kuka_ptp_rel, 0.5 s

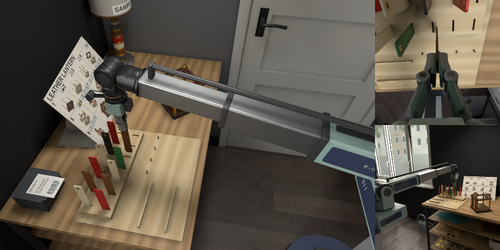R joints 9 95 221 221 0 -94 -8, 938 -141 200, 0 0 -100, -2 -100 0, 3. Torso joints 626. Base. Camera 604 458 917, 12 -66 -74, -98 -19 1

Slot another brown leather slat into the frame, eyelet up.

PTP_REL {A1 7.26, A2 3.02, A3 -11.3, A4 -11.3, A5 0.12, A6 -2.84, A7 5.38}
GRIP(0.0)
